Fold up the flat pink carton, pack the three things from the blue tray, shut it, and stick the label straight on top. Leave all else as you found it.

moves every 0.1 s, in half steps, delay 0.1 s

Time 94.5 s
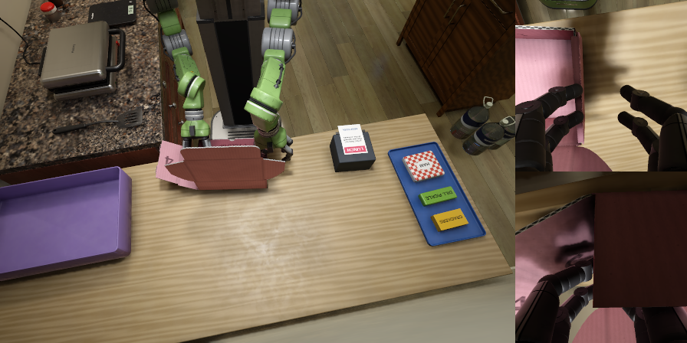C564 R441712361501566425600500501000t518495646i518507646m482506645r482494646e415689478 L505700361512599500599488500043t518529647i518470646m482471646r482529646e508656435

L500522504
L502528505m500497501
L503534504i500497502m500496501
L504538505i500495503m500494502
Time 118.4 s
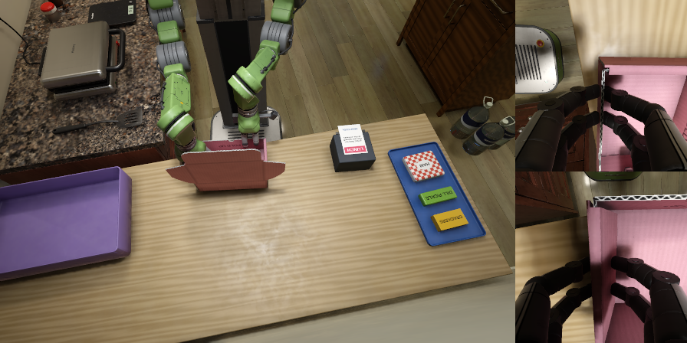C564 R441714360502600500600498504016t519486645i518518645m482518645r482486645e424665434 L485710381500599489504489401000t518505645i518493646m482493645r482505646e508669458

R487504502i500479491m500480491r500520490
R490504501499500502500t500512495i500477491m500478491r500521490
R489504499499500493500t500513494i500476490m500477490r500522489
R488504500501500487500i500475489m500476490r500523489
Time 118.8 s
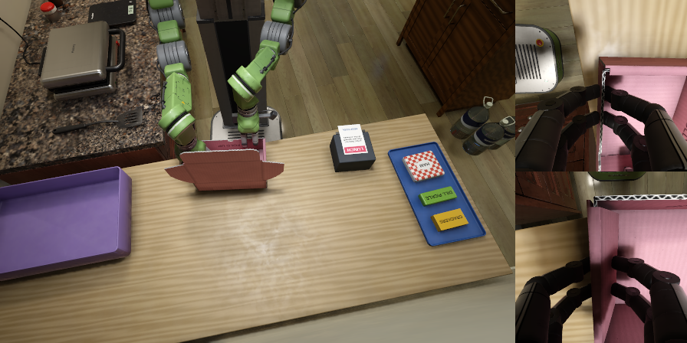C564 R440714360500600500600500504015t519487644i518518645m482518645r482486644e424665434 L484710381499599489504489401000t518506645i518494646m482493645r482505646e508669458

R488502500501500482500t500514493i500474488m500475489r500524488
R489502499500500479500t500514493i500472487m500473487r500524487
R489502499500500479500t500514493i500471486m500471486r500524487
R491502500499500481500t500514493i500470485m500470485r500524487
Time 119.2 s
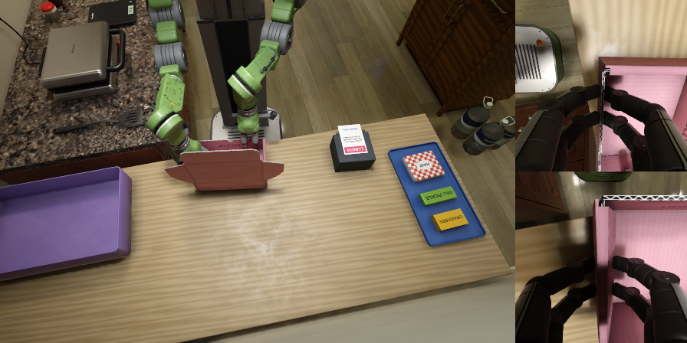C564 R440714360513599501599487504014t519489643i518518645m482518645r482489643e421667435 L484710381499599489504489401000t518506645i518494646m482493645r482505646e508669458

R494500499500500488500i500470484m500471485r500524487
R497498501t500512494i500476487m500476487
Ri500475486m500475486r500523487
Rt500513493i500473485m500474485r500524486
